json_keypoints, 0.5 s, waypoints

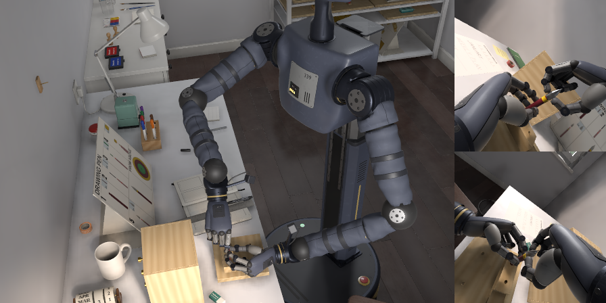R 523 143 123, 3 5 -100, 51 86 6, 4, tips 19 33 106, 18 60 108, 6 44 69, -10 41 63, -22 40 57. L 519 150 88, 53 -85 0, -85 -53 0, 6, tips 15 -34 124, 26 -55 125, 2 -55 125, -10 -42 57, -20 -38 54. Base. Camera 1016 1018 1268, -40 -67 -62, -83 55 -6
{"right": {"points": [519.2, 136.3, 242.5, 516.9, 132.4, 122.0, 529.1, 153.1, 123.5], "thumb": [19.1, 33.0, 106.4], "index": [18.1, 60.2, 108.3], "middle": [6.5, 43.9, 69.3], "ring": [-9.8, 40.7, 62.8], "little": [-21.6, 40.4, 56.9]}, "left": {"points": [455.7, 251.8, 87.5, 508.1, 143.1, 87.9, 530.0, 156.7, 87.9], "thumb": [15.1, -34.3, 123.9], "index": [25.9, -54.9, 124.8], "middle": [2.4, -55.3, 125.0], "ring": [-10.0, -42.4, 56.7], "little": [-20.2, -37.8, 54.2]}, "base": [0.0, 0.0, 0.000]}

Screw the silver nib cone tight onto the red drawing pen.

{"right": {"points": [519.2, 136.3, 242.5, 517.7, 133.6, 122.1, 528.4, 151.8, 123.4], "thumb": [7.3, 35.2, 105.6], "index": [29.1, 58.0, 107.7], "middle": [6.5, 43.9, 68.8], "little": [-21.4, 40.4, 57.0]}, "left": {"points": [455.8, 251.4, 87.6, 510.6, 144.2, 87.9, 527.6, 154.7, 87.9], "thumb": [18.1, -65.7, 109.8], "index": [20.7, -40.5, 118.0], "middle": [5.3, -38.6, 115.7], "ring": [-10.2, -42.6, 56.2], "little": [-19.7, -38.4, 54.3]}}
